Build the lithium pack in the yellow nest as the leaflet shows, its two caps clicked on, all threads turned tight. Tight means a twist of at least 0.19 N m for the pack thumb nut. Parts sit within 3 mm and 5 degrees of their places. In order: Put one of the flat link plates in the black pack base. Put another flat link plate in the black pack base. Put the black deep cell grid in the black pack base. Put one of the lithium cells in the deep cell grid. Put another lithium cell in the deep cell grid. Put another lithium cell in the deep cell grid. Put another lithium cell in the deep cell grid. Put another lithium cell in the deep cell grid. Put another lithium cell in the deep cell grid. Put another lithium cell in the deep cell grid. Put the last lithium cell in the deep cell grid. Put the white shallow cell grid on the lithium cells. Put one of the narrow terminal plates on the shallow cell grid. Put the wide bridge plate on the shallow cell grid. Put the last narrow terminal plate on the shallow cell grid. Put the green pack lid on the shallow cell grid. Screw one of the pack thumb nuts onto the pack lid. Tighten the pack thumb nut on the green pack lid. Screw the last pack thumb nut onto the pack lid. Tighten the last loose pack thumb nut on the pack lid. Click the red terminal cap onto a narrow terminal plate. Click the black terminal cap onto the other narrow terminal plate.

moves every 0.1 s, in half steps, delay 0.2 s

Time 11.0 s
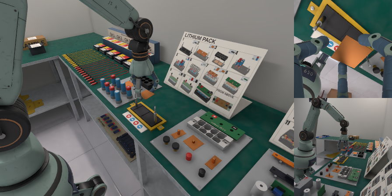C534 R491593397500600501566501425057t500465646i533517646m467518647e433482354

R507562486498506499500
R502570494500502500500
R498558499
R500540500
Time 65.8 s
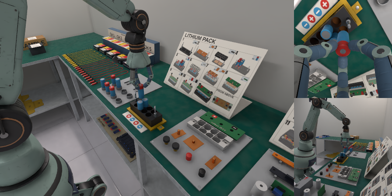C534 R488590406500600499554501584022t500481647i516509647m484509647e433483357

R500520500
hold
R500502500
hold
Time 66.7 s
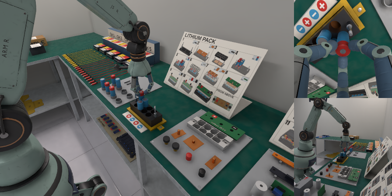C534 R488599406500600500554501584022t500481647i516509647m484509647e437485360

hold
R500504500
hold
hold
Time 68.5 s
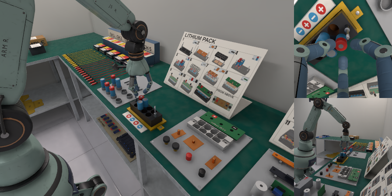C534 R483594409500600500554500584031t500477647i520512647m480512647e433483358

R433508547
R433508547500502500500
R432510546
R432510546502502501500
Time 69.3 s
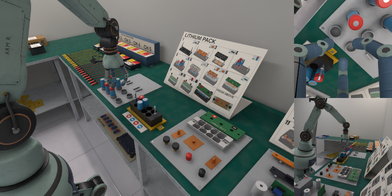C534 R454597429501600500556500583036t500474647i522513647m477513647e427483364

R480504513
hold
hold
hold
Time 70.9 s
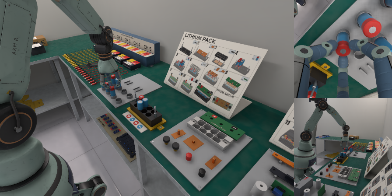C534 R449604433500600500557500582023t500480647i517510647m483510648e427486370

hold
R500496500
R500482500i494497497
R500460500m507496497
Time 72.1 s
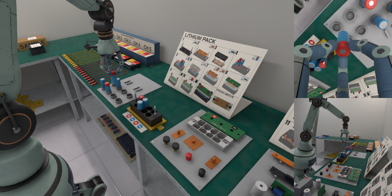C534 R459580423500600501554500584022t500481647i516509646m484509647e423479354

R572502435500492500500
R570504433500492500500
R563508441498492499500
R555516450499492497500
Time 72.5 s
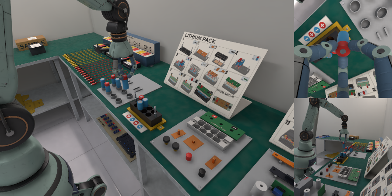C534 R474580409499600501549500587022t500481647i516509646m484509647e424478350

R534526470499492497500
R513532487498492499500
R501522498498494499500
hold
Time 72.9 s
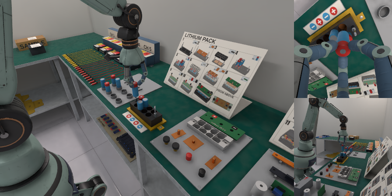C534 R482585402500600501543500590022t500481647i516509646m484509647e427479351

hold
hold
R500516500498500499500
R500534500497500501500
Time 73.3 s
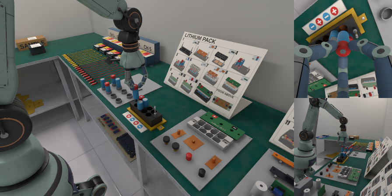C534 R482586402500600500542500591022t500481647i516509646m484509647e427479351

R499542502497500501500
R500538500
R498530499
R500520500
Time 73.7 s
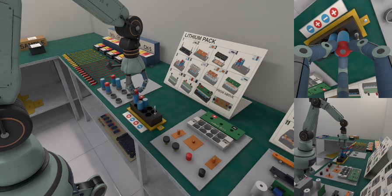C534 R482594402500600498542501591022t500481647i516509646m484509647e430481354

hold
R500502500
hold
hold
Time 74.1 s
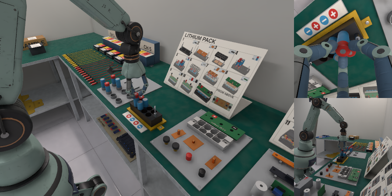C534 R482596402500600498542501591022t500481647i516509646m484509647e431481355

R500508500
R500516500
R500518500
R500514500
R500508500
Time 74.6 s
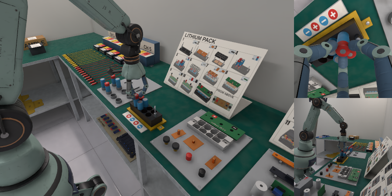C534 R482599402500600498542501591022t500481647i516509646m484509647e433482356

hold
hold
R500500500t500505498i496497498m505497498
Rt500502499i499499499m502499499
Rt500499500i501501500m499501500
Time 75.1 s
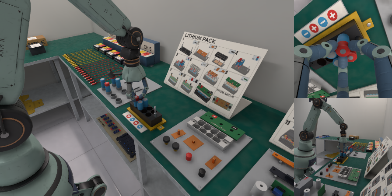C534 R482600402500600498542501591022t500481647i516509646m484509647e433483357

Rt500497500i502502500m497502500
Rt500497500i502502500
Ri502501500
Rm498501500
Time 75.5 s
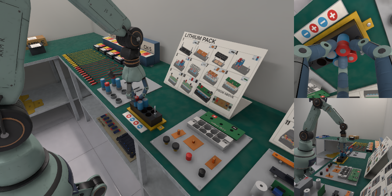C534 R482600402500600498542501591026t500479647i518511647m482510647e433483357

hold
hold
R499480502
R494462506
R476464522500508500500
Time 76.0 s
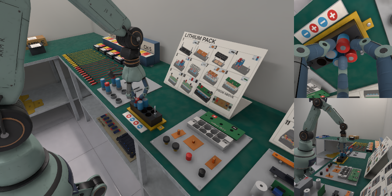C534 R482600402500600498542501591029t500477647i520511647m480511646e432482356

R457478544500518500500t500497500i503501500m497502500
R447490556500526500500
R443502558502532501500i502501500
R441508561502534501500i501501500
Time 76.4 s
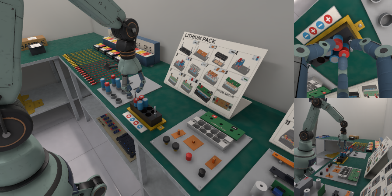C534 R476593408501600498550501587033t500476647i521512647m479512646e428481356

R442508560502532501500
R440508559502534501500
R442508560503534499500
R442508560501534498500
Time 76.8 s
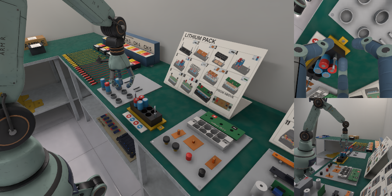C534 R461595423500600499572501569036t500474647i522513647m477513646e427482361

R440508559500534500500
R442506560502534501500
R443508558502534501500
R455506547502532501500
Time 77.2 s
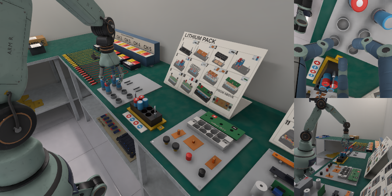C534 R450596434501600499586500551036t500474647i522513647m477513646e426485369

R466504533502530501500
R482502517502520501500
R494500506
hold
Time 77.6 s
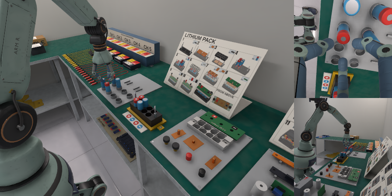C534 R440597444500600499595500531036t500474647i522513647m477513646e424487373

hold
R500512500
R500522500
R500528500
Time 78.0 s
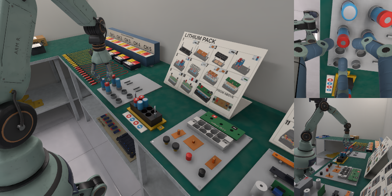C534 R440598444500600500596500529036t500474647i522513647m477513646e424487374

R500528500t500505500i496497500m504498500
R500520500
R500510500t500506500i495497500m504498500
R500504500t500505500i495498500m504498500
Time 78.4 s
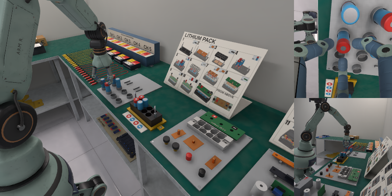C534 R440603444500600500596500530032t500477647i521512647m479512646e425489376

Rt500505500i495498500m504498500
Rt500501500i499500500m504498500
Rt500503498i496497498m503498498
Rt500506497i492495496m507496496
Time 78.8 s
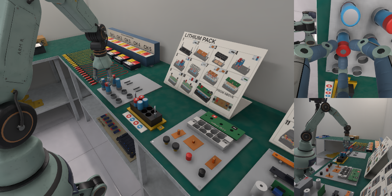C534 R440604444500600500596500530023t500481647i517510647m482510647e425489377

Ri493496496m506497497
R500496500t500504498i495497497m504498498
R500480500
R500456500i495496498
R501426498m505497498
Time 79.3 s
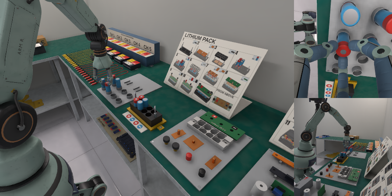C534 R440603444500600500596500530022t500482646i516510646m482510646e425488376

R505408496
R522410481t500505498i494496497m506497497
R543426464i493496497
R562454445t500506498m506496497
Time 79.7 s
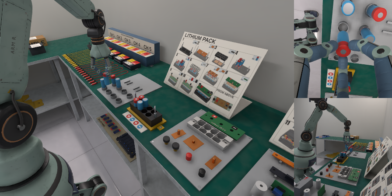C534 R442585442500600500595500530022t500482646i517509647m483510646e423483367

R572484437
R578498432
R578500432
R579500430
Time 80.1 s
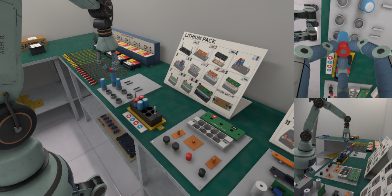C534 R457579429499600500595500530022t500482647i516510647m483510646e424480358

R578500432
R578500432
R580500433
R578500432
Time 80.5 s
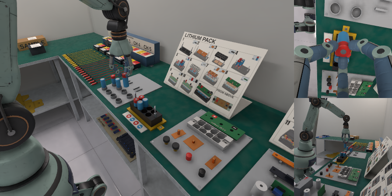C534 R474579414499600500595501530022t500482647i516510647m483510646e426479353

R578502432
R572506437
R564514446
R542526465
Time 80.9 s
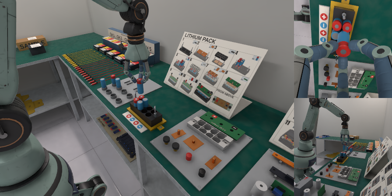C534 R491580400499600500595500530022t500482647i516510647m483510646e429480351

R517534485
R503524495
R500508500i493495497m506497498
hold
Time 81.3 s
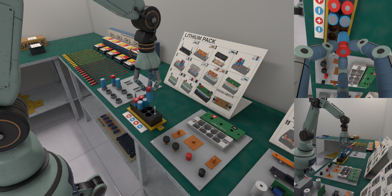C534 R497586395500600500595500530022t500482647i516510647m483510646e433481352

hold
R497516501502500501500
R496532499
R497540501
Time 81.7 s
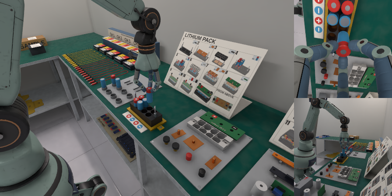C534 R496587395500600500595500530022t500482647i516510647m483510646e434482353

R499540502
R500532500
R500520500
R500508500
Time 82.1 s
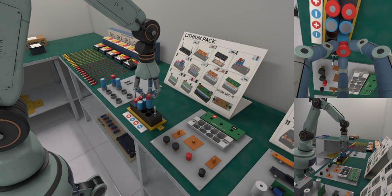C534 R496595395499600500595501530022t500482647i516510647m483510646e437484355

hold
hold
hold
R500514500
R500528500
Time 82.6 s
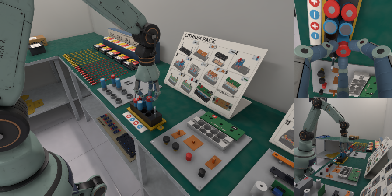C534 R496596395499600501595500530022t500482647i516510647m483510646e437484355

R500530500
R500524500
R500512500
hold
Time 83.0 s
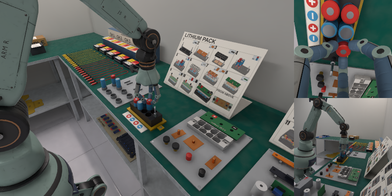C534 R496602395499600500595501530022t500482647i516510647m483510646e440485357

hold
hold
Rt500503499i496497498m503498499
Rt500499500i499500500m501500500
Rt500498500i502501500m498501500
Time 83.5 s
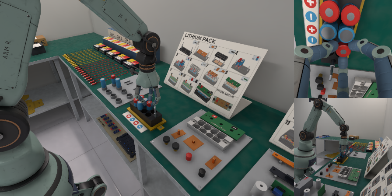C534 R496603395499600501595500530022t500482647i516510647m482510647e440486357

Rt500496500i503502500m497502500
hold
Ri502501500m499500500
Rt500499500
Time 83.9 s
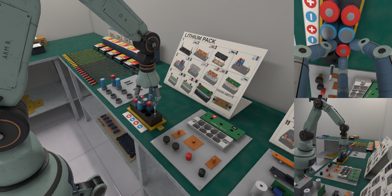C534 R496603395499600501595500530029t500478647i519511647m480512647e440486357

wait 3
R500478500
R497456505
R481452526
R464462548t500497500i503501500m498502500
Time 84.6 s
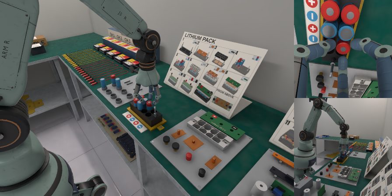C534 R495597396500600501596500530030t500477647i520512647m480511647e438484356

R454482563
R448498571
R447506573
R446508575
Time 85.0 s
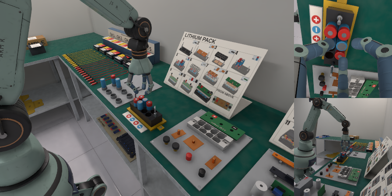C534 R487593408500600500596500530035t500475647i522513647m478513647e434483358

R447506573
R447506573
R446508575
R446508575
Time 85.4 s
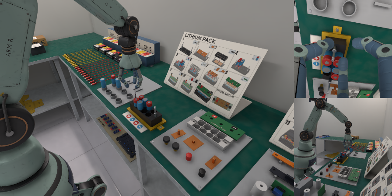C534 R475595424500600500596500530036t500474647i523513647m478513647e433485364

R446506575
R447506573500500500500
R448506571
R448506571
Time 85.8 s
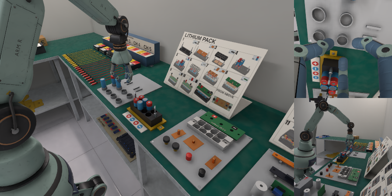C534 R462596442500600500596500530036t500474647i523513647m478513647e431489373

R456506560
R469504544501500498500
R485502523
hold
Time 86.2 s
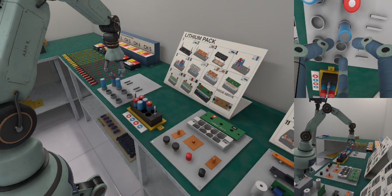C534 R453597453501600500596499529036t500474647i523513647m478513647e430493381

hold
hold
hold
R500510500
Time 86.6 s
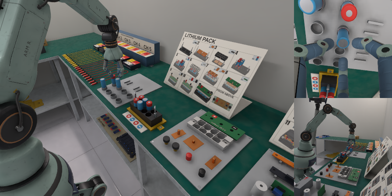C534 R453597454501600500596499529036t500474647i523513647m478513647e429493381

R501522498
R501528498
R501528498t500506500i495497500m504497500
R500520500
